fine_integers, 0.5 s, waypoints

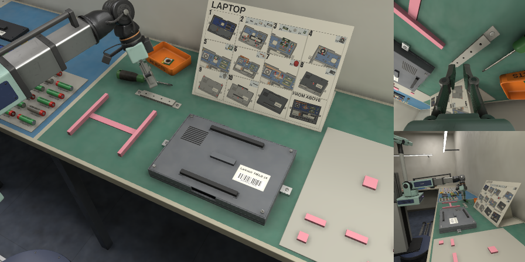R 647 -272 78, -5 -35 -94, 74 62 -27, 16. Base. Camera -59 -847 820, 58 35 -74, 46 -88 -6
64656,-27175,7771,12251,27356,-5251,1561,0,0,0

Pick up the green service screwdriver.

66770,-20427,7771,-5328,31218,-7954,4163,-1,-1,0
